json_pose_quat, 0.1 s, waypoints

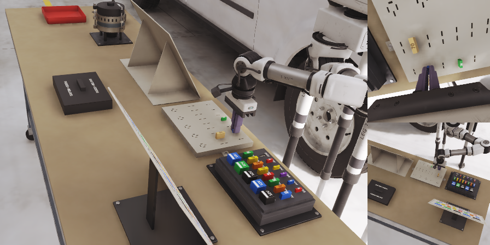R 561 11 17, -1 0 -100, -1 -100 0, 5. Base. Camera 1222 896 687, -40 -75 -52, -90 42 9
{"arm": {"position": [0.561, 0.011, 0.017], "rotation": [0.001, 1.000, -0.005, -0.004], "gripper": 0.005}, "base": [0.000, 0.000, 0.000]}

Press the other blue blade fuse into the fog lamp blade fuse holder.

{"arm": {"position": [0.562, 0.011, 0.017], "rotation": [-0.002, 1.000, -0.002, -0.003], "gripper": 0.000}}
